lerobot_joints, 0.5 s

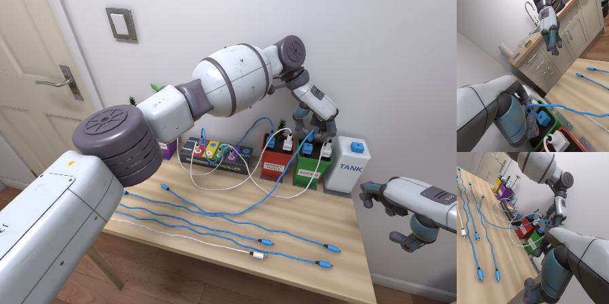R joints 96 77 -46 127 76 -60 12, 672 -294 170, 24 0 -97, 78 59 20, 35, tips 23 20 140, 23 96 141, 9 54 93. L joints 131 6 -81 45 119 -76 -69, 915 -148 196, 14 -8 -99, 26 97 -5, 0, tips 24 -46 133, 27 -74 135, 9 -56 77. Torso joints 284. Base. Camera 334 -27 578, 74 18 -65, 25 -97 2
{"right_j1.pos": 95.9, "right_j2.pos": 76.5, "right_j3.pos": -45.9, "right_j4.pos": 126.7, "right_j5.pos": 76.2, "right_j6.pos": -59.8, "right_j7.pos": 11.5, "right_grip.pos": 29, "right_thumb_x.pos": 23.1, "right_thumb_y.pos": 19.9, "right_thumb_z.pos": 140.1, "right_index_x.pos": 23.0, "right_index_y.pos": 96.5, "right_index_z.pos": 141.2, "right_middle_x.pos": 8.9, "right_middle_y.pos": 54.3, "right_middle_z.pos": 92.6, "left_j1.pos": 130.8, "left_j2.pos": 6.0, "left_j3.pos": -80.7, "left_j4.pos": 45.5, "left_j5.pos": 119.3, "left_j6.pos": -76.2, "left_j7.pos": -69.3, "left_grip.pos": 0, "left_thumb_x.pos": 23.7, "left_thumb_y.pos": -45.5, "left_thumb_z.pos": 133.0, "left_index_x.pos": 26.7, "left_index_y.pos": -73.9, "left_index_z.pos": 135.0, "left_middle_x.pos": 8.8, "left_middle_y.pos": -56.1, "left_middle_z.pos": 77.1, "t1.pos": 283.6, "forward.pos": 0.0, "left.pos": 0.0, "turn_left.pos": 0.0}

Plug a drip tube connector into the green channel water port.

{"right_j1.pos": 95.9, "right_j2.pos": 76.5, "right_j3.pos": -46.0, "right_j4.pos": 126.6, "right_j5.pos": 76.2, "right_j6.pos": -59.8, "right_j7.pos": 11.5, "right_grip.pos": 30, "right_thumb_x.pos": 22.4, "right_thumb_y.pos": 19.8, "right_thumb_z.pos": 140.0, "right_index_x.pos": 23.1, "right_index_y.pos": 96.6, "right_index_z.pos": 141.7, "right_middle_x.pos": 8.9, "right_middle_y.pos": 54.3, "right_middle_z.pos": 92.7, "left_j1.pos": 129.9, "left_j2.pos": 6.9, "left_j3.pos": -80.7, "left_j4.pos": 47.4, "left_j5.pos": 118.7, "left_j6.pos": -75.2, "left_j7.pos": -68.7, "left_grip.pos": 0, "left_thumb_x.pos": 25.0, "left_thumb_y.pos": -54.9, "left_thumb_z.pos": 128.7, "left_index_x.pos": 27.8, "left_index_y.pos": -65.7, "left_index_z.pos": 131.6, "left_middle_x.pos": 8.8, "left_middle_y.pos": -56.1, "left_middle_z.pos": 78.0, "t1.pos": 283.6, "forward.pos": 0.0, "left.pos": 0.0, "turn_left.pos": 0.0}
